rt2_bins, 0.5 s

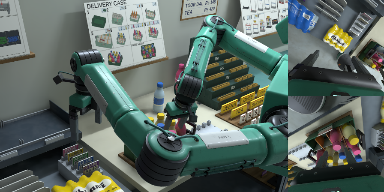R 460 53 179, 27 -19 -94, 57 82 0, 54. L 600 422 308, 0 -1 -100, 0 -100 1, 110. Base. Camera 30 1241 901, 39 -81 -43, -89 -46 7

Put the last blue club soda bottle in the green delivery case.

0 166 55 133 124 123 140 130 128 128 128 128 128 128 0 128 128 128
